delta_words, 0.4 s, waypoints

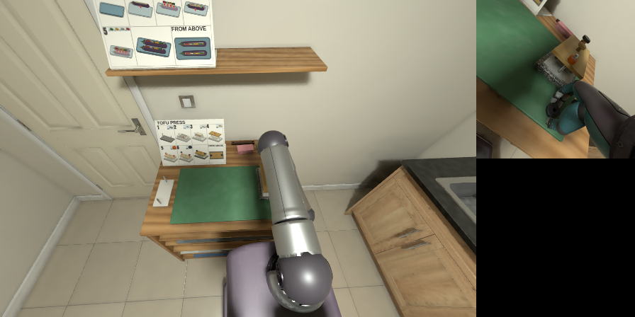R 239 907 381, 0 100 0, -18 0 98, 29, tips 15 24 125, 24 68 126, 6 67 126, -10 40 66, -21 39 60. Base. Camera 934, 0 77 63, 100 0 0

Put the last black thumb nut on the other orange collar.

R up 6 close 17t501514497i499492498m500495498r500500495l501501496
